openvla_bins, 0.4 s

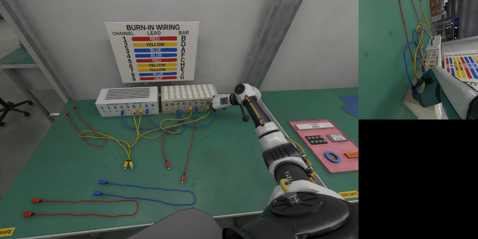R 202 -65 839, -7 11 99, -100 6 -8, 0, tips 16 36 124, 18 58 125, 6 45 63, -10 43 56, -22 41 51. Base. Head -25 44. Camera 1435, 2 -69 -73

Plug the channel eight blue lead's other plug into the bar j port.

128 124 131 128 128 128 0 129 127 128 128 128 128 128 128 128 128 128 128 128 128 128 128 128 128 128 128
